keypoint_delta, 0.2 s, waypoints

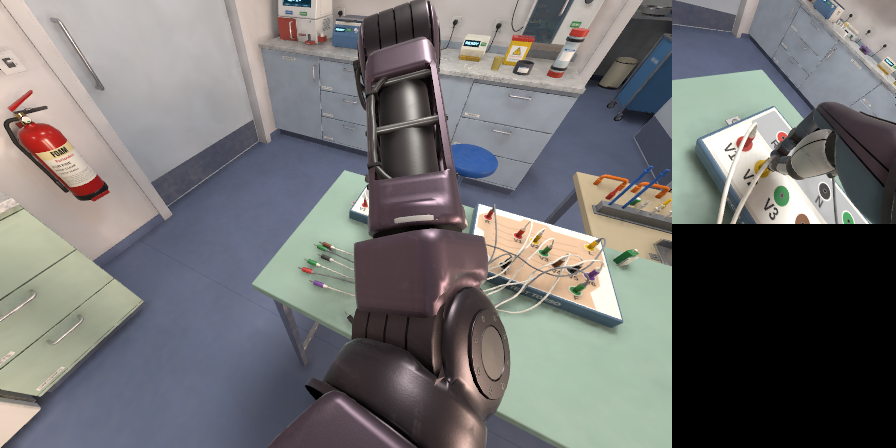R 128 484 544, -14 99 2, 8 -1 100, 0, tips 14 32 105, 16 41 105, 5 36 58, -8 34 51, -18 34 46. Base. Head -56 48. Camera 1414, 0 74 67, 100 0 0

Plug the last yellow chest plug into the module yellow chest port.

R501502500497500494498500505t499493499i496513500m500500504r500500502l500499503 B501500501
